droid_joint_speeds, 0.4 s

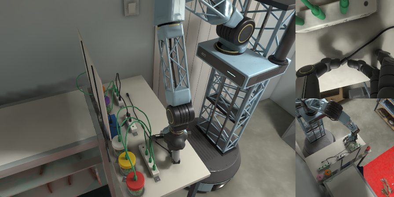R joints -1 54 33 117 117 -33 13, 552 249 862, -1 -6 -100, -36 -93 6, 16, tips 0 -23 158, 30 95 176, 0 17 160, -30 97 175. Torso joints 626. Camera 910 665 1678, -36 -65 -67, -88 47 1

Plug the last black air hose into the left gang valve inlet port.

[0.01, -0.01, 0.01, 0.01, 0.01, 0.00, -0.01, 0.88, 0.000, -0.025, 0.011, 0.000, 0.000, 0.000, 0.000, 0.041, 0.022, 0.000, 0.002, 0.001, 0.000]
